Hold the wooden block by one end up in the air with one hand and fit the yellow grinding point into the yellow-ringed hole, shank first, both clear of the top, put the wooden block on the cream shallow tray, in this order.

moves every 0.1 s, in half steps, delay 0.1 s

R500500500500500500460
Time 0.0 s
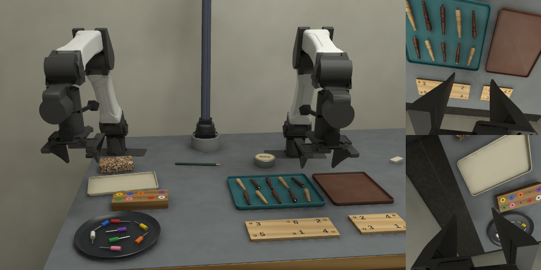C518 R424600497500600503600500496075 L572601491500600502600501496075

R505502495498496500460
R516506487498492498460
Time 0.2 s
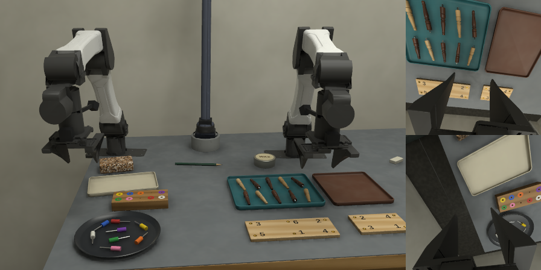C518 R424600497500600503600500496060 L572601491500600502600501496075

R533514471494484499473
R552522453489472498500
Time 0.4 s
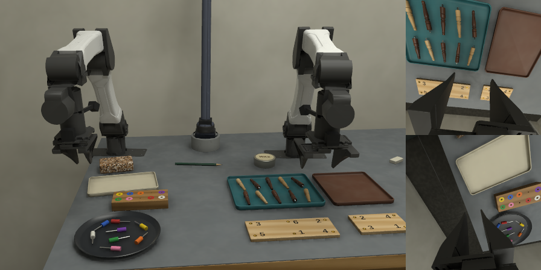C518 R426600496501600502600499499022 L572601491500600502600501496075

R567528439487464497500
R572530434487462497500
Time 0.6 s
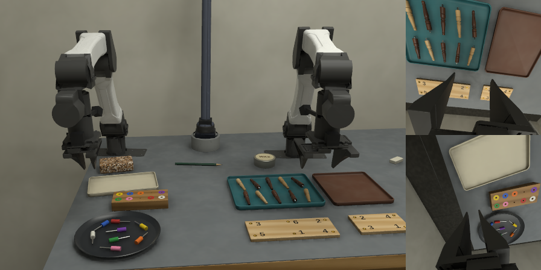C518 R430602492501600499600499506022 L572601491500600502600501496075

R576530431485460497500
R574530432485460497500
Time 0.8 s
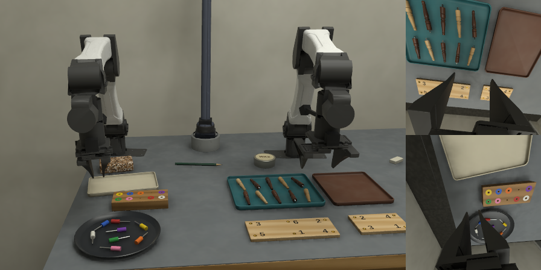C518 R439605484503600493597498522022 L572601491500600502600501496075

R574528434485460497500
R576530433485460499500
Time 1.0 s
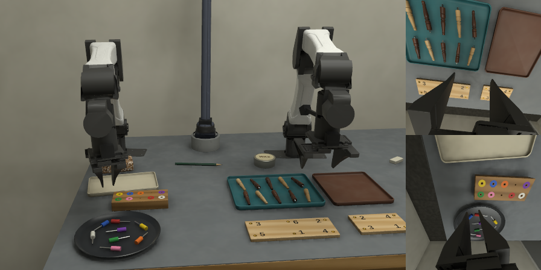C518 R446608478506599488594499535022 L572601491500600502600501496075

R576530433485460499500
R578534431487458497500
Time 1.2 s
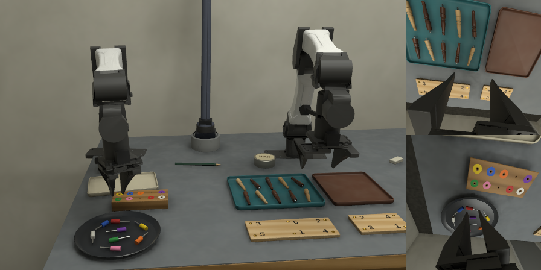C518 R453611471508598484588501547022 L572601491500600502600501496075

R571530438489462496500
R557526451491470498500
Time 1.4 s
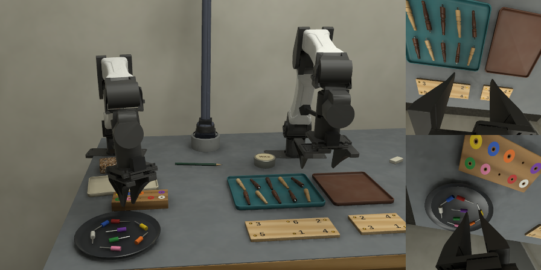C518 R459613466510598481583502556022 L572601491500600502600501496075

R537518472496480501500
R520512488
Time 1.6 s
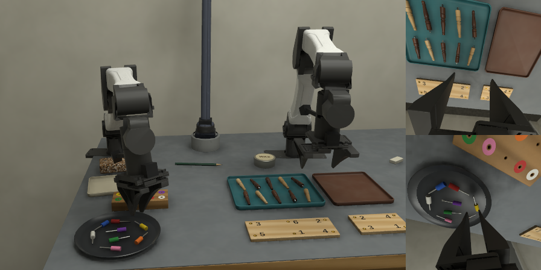C518 R466615459514596477575504566022 L572601491500600502600501496075

R506510499502496500500
hold
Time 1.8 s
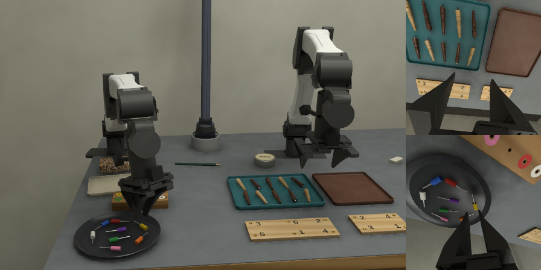C518 R467616458514596477574505568022 L572601491500600502600501496075

R505502503500498500500
hold
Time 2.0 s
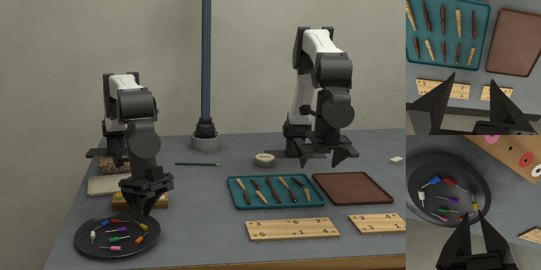C518 R467617459515596478573504568022 L572601491500600502600501496075

hold
R502498498
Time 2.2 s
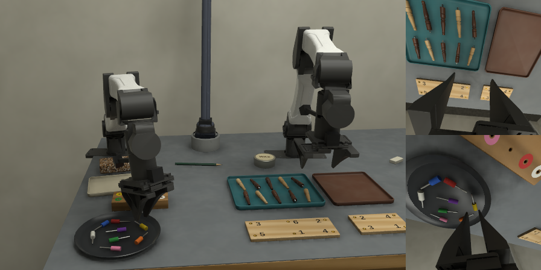C518 R467617459514597479573504568022 L572601491500600502600501496075

R506506499496500499500
R508518498494500499500
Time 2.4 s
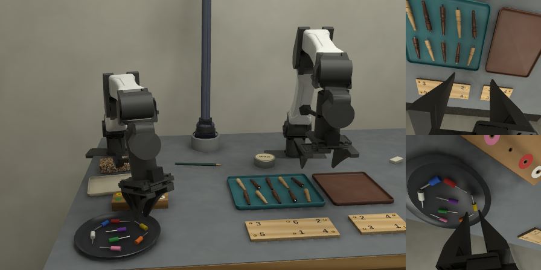C518 R467617459515597478573504568022 L572601491500600502600501496075

R506524501
R504520499496500499500
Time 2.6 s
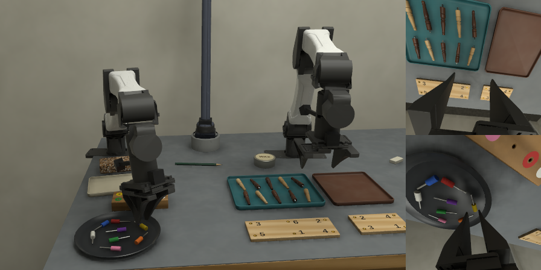C518 R468620459515596477573505568022 L572601491500600502600501496075

R500512500
R502504502
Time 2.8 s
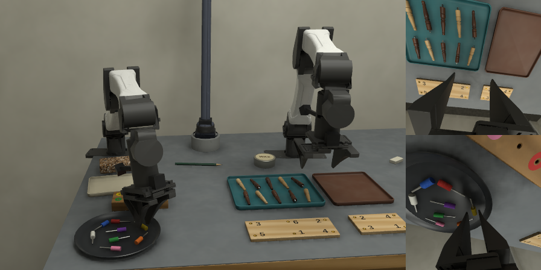C518 R468622459515596476573505568022 L572601491500600502600501496075

hold
hold
hold
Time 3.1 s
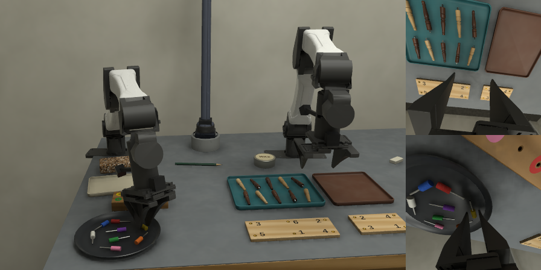C518 R468623459515596477573505568022 L572601491500600502600501496075

R502500498498500500478
R504504497
hold
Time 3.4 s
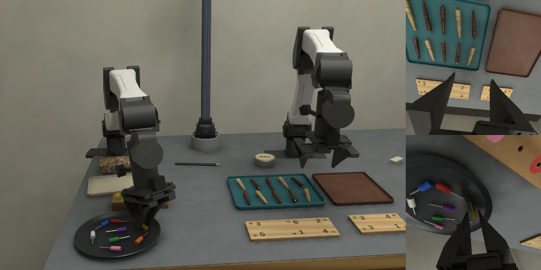C518 R468623459515596476573505568011 L572601491500600502600501496075

R502502498
hold
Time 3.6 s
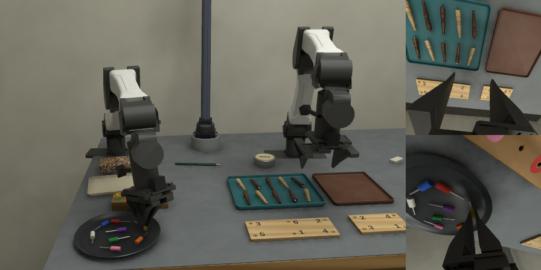C518 R468623459515596476573506568008 L572601491500600502600501496075

R504504499
hold
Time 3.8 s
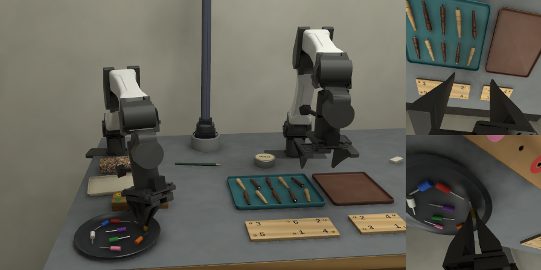C518 R468623459515596476573506568008 L572601491500600502600501496075

hold
R500494502 L488502500498506500500
R499480506 L474504501496512503500
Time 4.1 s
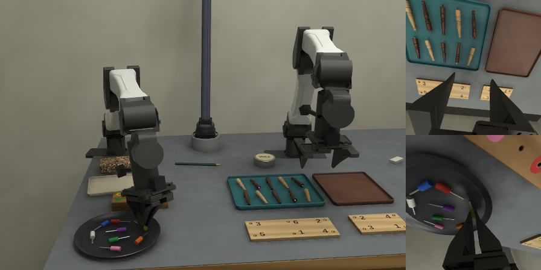C518 R468623459515596476573506568008 L572601491500600502600501496075

R499458515498500498500 L449506500495522505500
R496440519495500495500 L428508498493530507500
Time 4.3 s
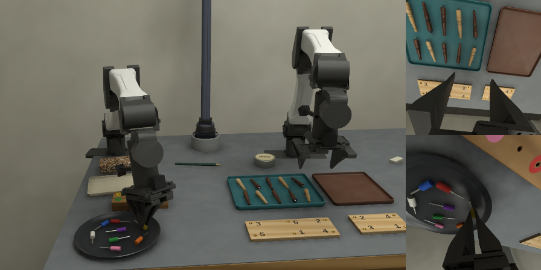C518 R468622459515596476573506568008 L571602491499600502600501493075

R494434522486502491500 L412508498491538508500
R495440526476502484500 L406510499489540508500
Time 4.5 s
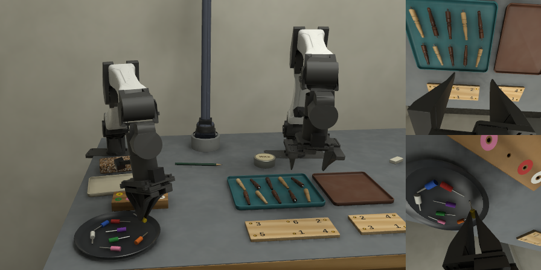C518 R467617461516596475573506568008 L564603491497600500598503483075

R490448529469502480500 L402508502487542509500
R486454529465502477500 L404508501489540508500
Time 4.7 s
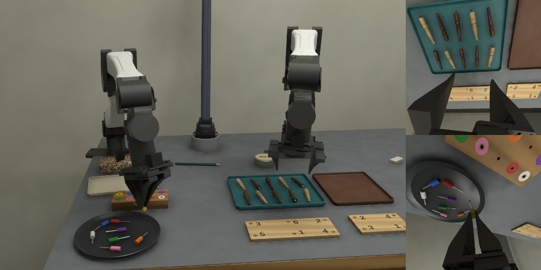C518 R467613463518594470574507567008 L557604491495600498596505472075

R482456532465502477500 L402508502490542510500
R482458532467502476500 L404510501492540510500
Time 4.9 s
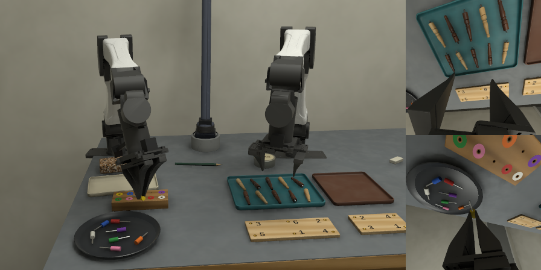C518 R466606466527586457575509565008 L545605491490599494590506456075

R484456532465502477500 L404512499489542508500
R486456533464502475500 L402514498489542508500
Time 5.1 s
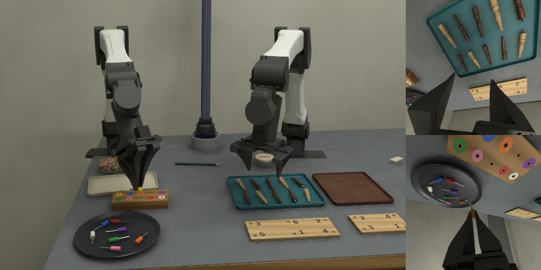C518 R464602469533579447576511564008 L536606491486599493583508444075

R486456531465502477500 L404514501491542508500
R486454531464504475500 L402512500492542510500
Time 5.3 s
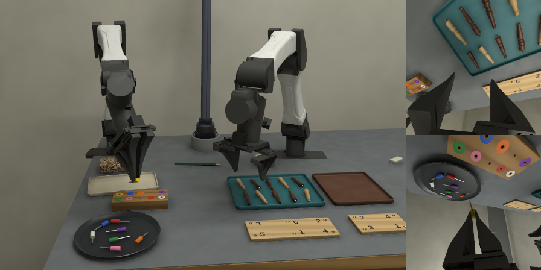C518 R462598472538569438578512562008 L527607491482598491574507433075

R484454532465504477500 L402514500490542510500
R484454532465502477500 L404514501489540508500
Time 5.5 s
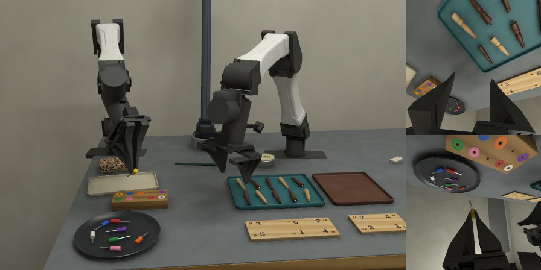C518 R461594475543557430579513559008 L517608491478597491563507423075

R484454532465502477500 L404514501491540508500
R484452534464502475500 L402512502491542508500
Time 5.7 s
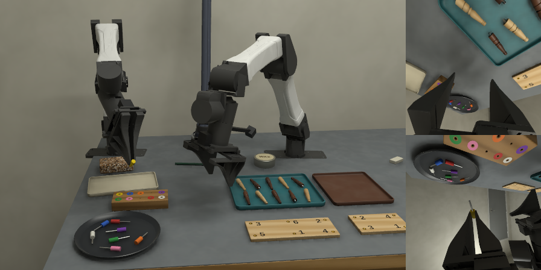C518 R459589478546545423581514557008 L508609491474596491552506415075

R486452533464502475500 L402512502490542510500
R484454534464502475500 L400514502490542510500
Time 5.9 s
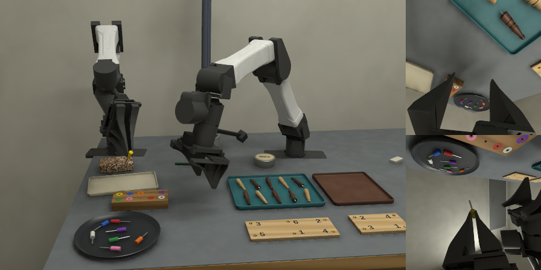C518 R458585481548532418583514554008 L499610491470595492540505408075

R486458531467502478500 L404514501491540508500
R487462527472502481500 L408514500491538508500
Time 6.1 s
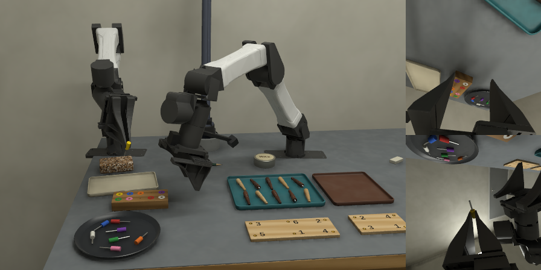C518 R456580484550517415584513552008 L490611491466594493527502404075

R491472518479500486500 L427512505493532506500
R494484509488500492500 L452510506496522503500
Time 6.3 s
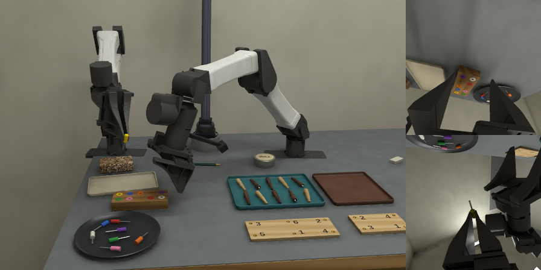C518 R455576487550506414586513550008 L480612490462593494514500401075

R497492505 L474508503
R501496504498500498500 L490506502500504500500
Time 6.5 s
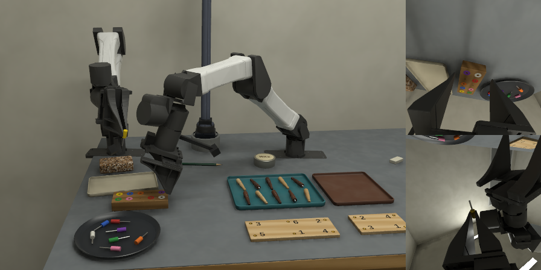C518 R454575487550500413586512550008 L475613491461592496506498400075

R500498502
L498504502
